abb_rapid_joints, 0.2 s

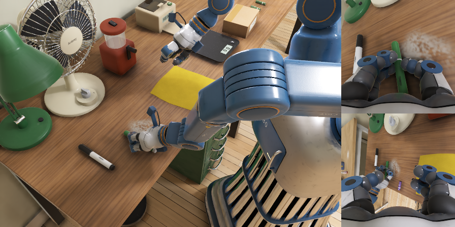R joints 47 22 28 145 2 -30 102, 426 -246 183, 70 10 -71, -50 -64 -58, 50, tips 0 -37 109, 15 36 110, -15 36 110. L joints -9 75 2 100 -12 -38 41, 553 -86 19, 63 -50 -60, -76 -56 -33, 6, tips 0 16 109, 15 -10 112, -12 -15 111. Torso joints 205. Camera 547 453 760, -11 -64 -76, -98 18 -1
T_ROB_R: MoveAbsJ [46.6,22.4,27.8,144.8,2.3,-29.7,102.3], vmax, fine, tool0;
T_ROB_R: g_MoveTo 49.7;
T_ROB_R: Set_thumb [0.0,-36.7,108.5];
T_ROB_R: Set_index [15.3,35.6,110.1];
T_ROB_R: Set_middle [-15.2,35.6,110.1];
T_ROB_L: MoveAbsJ [-8.8,74.7,2.0,100.3,-12.2,-37.9,41.0], vmax, fine, tool0;
T_ROB_L: g_MoveTo 6.4;
T_ROB_L: Set_thumb [0.0,16.2,108.6];
T_ROB_L: Set_index [15.2,-10.3,111.9];
T_ROB_L: Set_middle [-12.2,-15.3,110.9];
Set_torso [204.6];

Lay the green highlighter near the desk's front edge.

T_ROB_R: MoveAbsJ [46.5,22.4,27.8,144.8,2.4,-29.7,102.3], vmax, fine, tool0;
T_ROB_R: g_MoveTo 49.9;
T_ROB_R: Set_thumb [0.0,-36.9,108.6];
T_ROB_R: Set_index [15.3,35.9,110.4];
T_ROB_R: Set_middle [-15.2,35.9,110.4];
T_ROB_L: MoveAbsJ [-8.7,74.9,2.1,100.2,-12.4,-37.6,41.1], vmax, fine, tool0;
T_ROB_L: g_MoveTo 1.2;
T_ROB_L: Set_thumb [0.0,12.6,106.5];
T_ROB_L: Set_index [15.2,-9.3,109.4];
T_ROB_L: Set_middle [-15.2,-10.4,108.9];
